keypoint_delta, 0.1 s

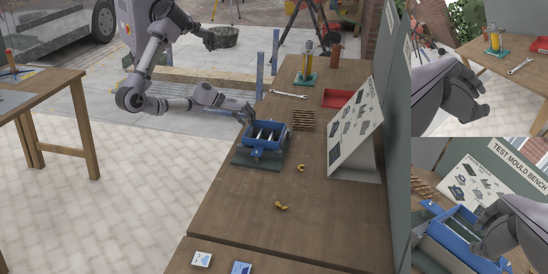R 153 772 1462, 44 89 -8, 88 -45 -17, 21, tips 15 29 124, 22 65 126, 5 64 126, -12 64 122, -32 66 109. L 18 679 2175, 30 93 -23, -71 5 -70, 20, tips 16 -30 124, 22 -65 125, 5 -64 126, -12 -65 122, -32 -65 109. Base. Camera 890, -1 50 87, 100 3 0

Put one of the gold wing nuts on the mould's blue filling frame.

R500485500496502501504498499t500500500i500500500m500501500r500500500l501500500 L500500500497500497503500503t500500501i500500500m500499500r500500500l500501500 B500500500
